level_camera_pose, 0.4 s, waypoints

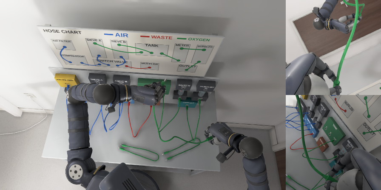R 286 922 215, -8 100 -4, -47 0 88, 2, tips 17 34 125, 18 57 125, 7 45 63, -10 43 56, -22 42 51. L 65 712 365, 63 29 72, -75 0 66, 2, tips 15 -34 124, 16 -56 125, 6 -45 63, -10 -42 56, -22 -42 51. Base. Camera 1442, 0 91 42, 100 1 0
R572730304492600496453500588002t500500500i500500500m500500500r500500500l500500500 L516678341563529572425500566002t500500500i500500500m500500500r500500500l500500500 B500500500

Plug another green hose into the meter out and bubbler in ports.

R571730304493600496453500588000t502515495i501485494l500500501 L521661342573502568432500573000t504471487i506527486
